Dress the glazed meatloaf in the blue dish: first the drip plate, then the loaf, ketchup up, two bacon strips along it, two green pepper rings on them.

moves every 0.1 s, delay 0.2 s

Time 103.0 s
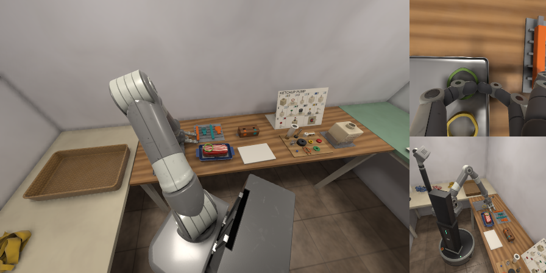C548 R455695415501592538599492515000t500486658i530621660m500508660r470624658e454548335 E438548

R500485500i500497502r500492506
R500482500r500492506
R500485499i500502498r500492505
R500489500i500503498r500492505
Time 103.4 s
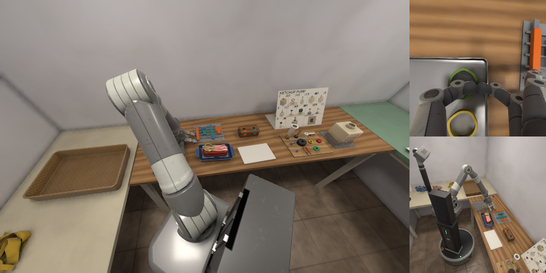C548 R455690415501592538599492515000t500486658i530609670m500508660r470614665e454545330 E438548

R500494500r500493504
Ri500504497r500492504
hold
hold
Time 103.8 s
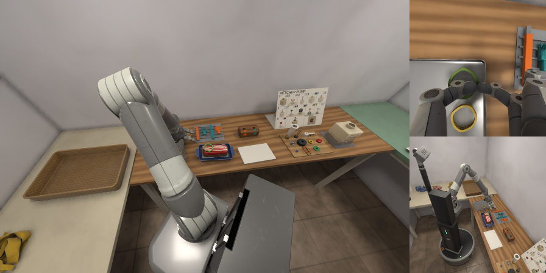C548 R455686415501592538599492515000t500486658i530608670m500508660r470605671e453544328 E438548

R505497499
R511493497500502500500
R519487493500503500500
R526482490500504500500
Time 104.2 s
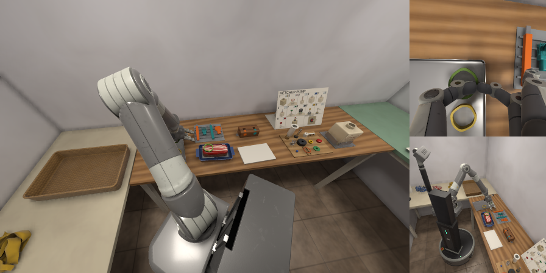C548 R456685415502592538599492515000t500486658i530606671m500508660r470600673e455543327 E438548

R535478488500506500500
R540477486500507500500
R543481485500507499500
R546486484499507499500
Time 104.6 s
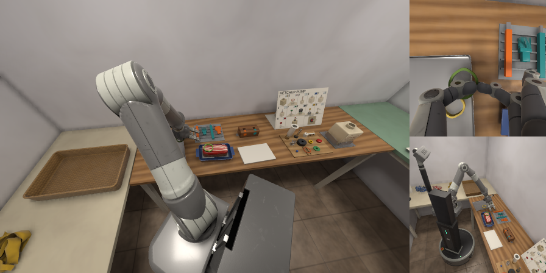C548 R469677410504592538599493507000t500486658i530606672m500508660r470600673e461536320 E438548

R548492484499508500500
R549497483500508500500
R549499483500508499500
R549499483500508499500
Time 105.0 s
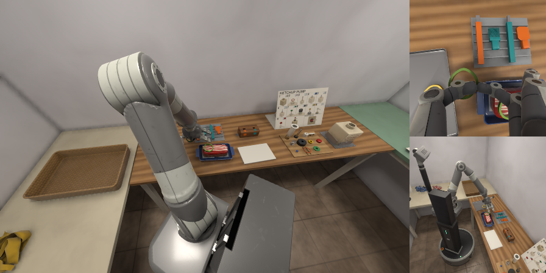C548 R490671403508592537600493496000t500486658i530606672m500508660r470600673e471531316 E438548

R549498483500509500500
R550497483499509500500
R548496484499508499500
R544497485500507499500
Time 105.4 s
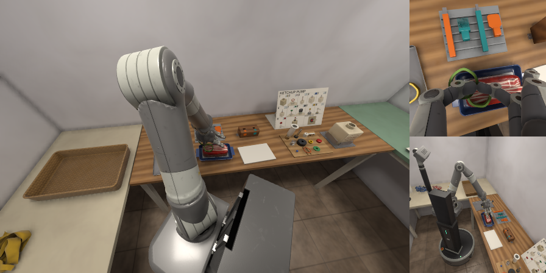C548 R511670396513592536598493483000t500486658i530606672m500508660r470600673e480528314 E438548

R536500487500506500500
R528503490500505500500
R517505494
R509505497
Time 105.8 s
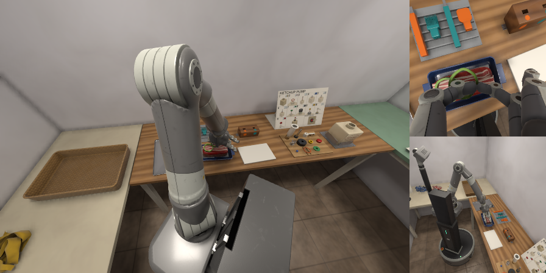C548 R529670390516592534596493474000t500486658i530606672m500508660r470600673e488527314 E438548

R504503499
hold
R500500500500501500500
hold
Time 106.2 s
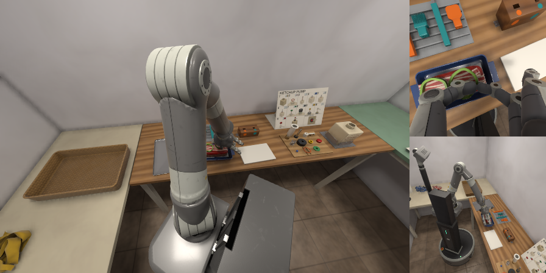C548 R533671388517592534596492473000t500486658i530606672m500508660r470600673e490528315 E438548

hold
R498502500
R497504500
R497508500
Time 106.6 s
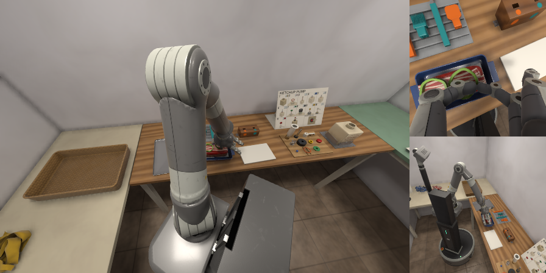C548 R533671388518592534596492472000t500486658i530606672m500508660r470600673e490528315 E438548

R498511500
R499512500
R499511500
R500507500
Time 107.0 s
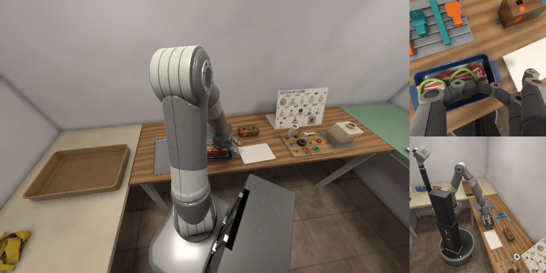C548 R532675388518592534596492472000t500486658i530606672m500508660r470600673e492529319 E438548

R500504500
hold
hold
R500500500
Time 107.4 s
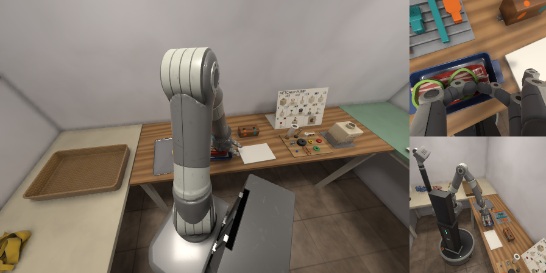C548 R532678388518592534596492472000t500486658i530606672m500508660r470600673e495530320 E438548

hold
hold
Ri500504498m500497499
R500499500t500501500i500501499m500499500
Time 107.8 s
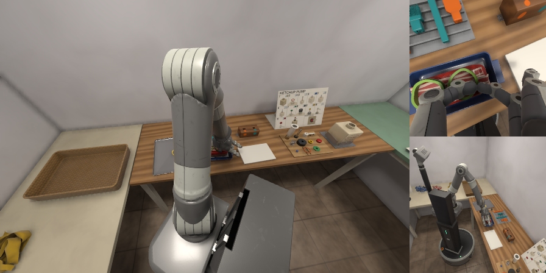C548 R532678388518592534596492472000t500486658i530606672m500508660r470600673e495530320 E438548

Rt500499500i500499500m500501500
Rt500497500i500498501m500502500
R500498500t500495500i500499501m500506500r500503498
R500495500t500487501i500509494m500514500r500513493
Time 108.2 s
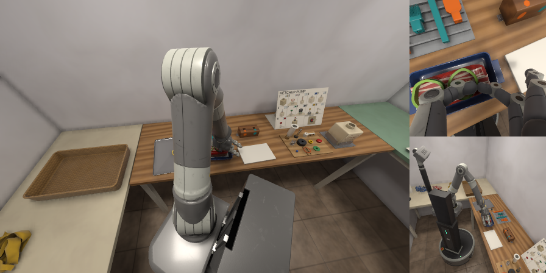C548 R532678388518592534596492472000t500486658i530606671m500509660r470600673e495530320 E438548

R500489500t500485500i500514490m500518500r500515491
R499483500t500488500i500510492r500514491
R499475500i500509493r500513490e486492481
R500470500i500507494r500510492e490491475
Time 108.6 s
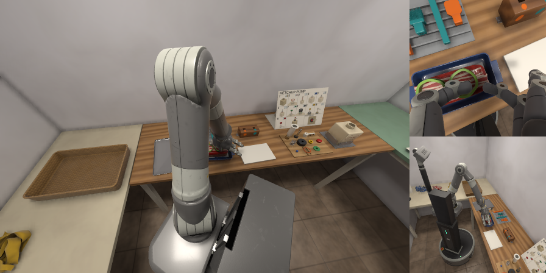C548 R532673388517592534596492472029t500472658i530617664m500525660r470614665e490528316 E438548

R501466500i500507494e495490470
R500464500r500503497e502490466
R500466500r500502499e507492468
R501471500
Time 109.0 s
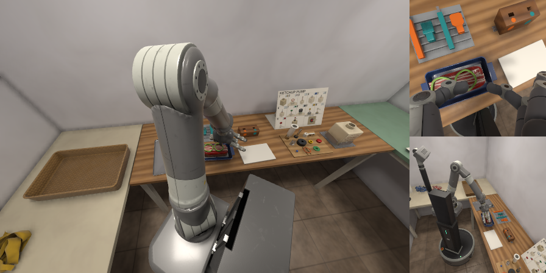C548 R531659388517592534596493472035t500470658i530623659m500528660r470623658e489524303 E438548

R501480501
R500487501
R500494501
R500498500i500503497
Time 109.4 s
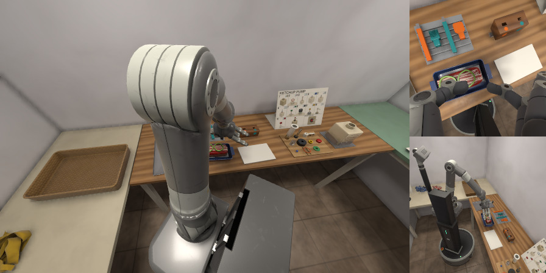C548 R532649388517592534596492472035t500469658i530623659m500528660r470625657e493522294 E438548

hold
hold
hold
hold
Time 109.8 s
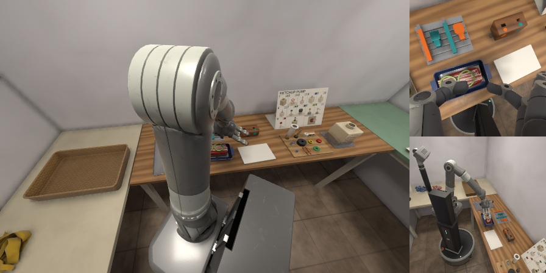C548 R532649388517592534596492472035t500469658i530623659m500528660r470625657e493522293 E438548

hold
hold
hold
hold
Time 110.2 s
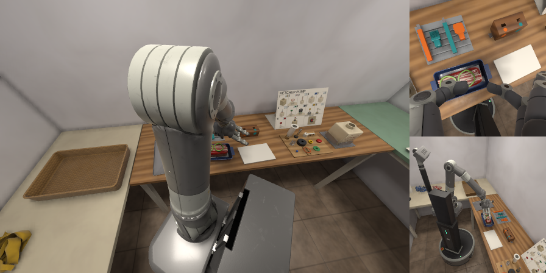C548 R532649388517592534596492472035t500469658i530623659m500528660r470625657e493522293 E438548

done
